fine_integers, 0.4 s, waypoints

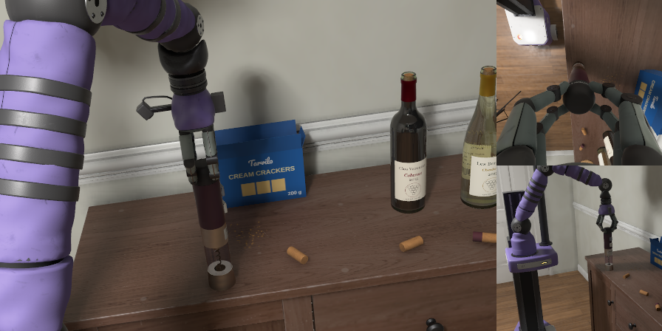R 257 459 244, 1 1 -100, 0 100 1, 27, tips 19 -21 144, 18 21 144, -18 22 145, -18 -22 144. Camera 304 -500 735, 3 89 -46, 99 -9 -11
25685,45858,24391,-2,31334,205,2663,1944,-2116,14447,1842,2147,14448,-1842,2154,14467,-1842,-2241,14437

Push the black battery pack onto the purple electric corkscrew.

25821,46060,24261,-4,31337,201,1192,1833,880,13031,1842,-2131,11990,-1842,-2118,11998,-1642,2104,11930
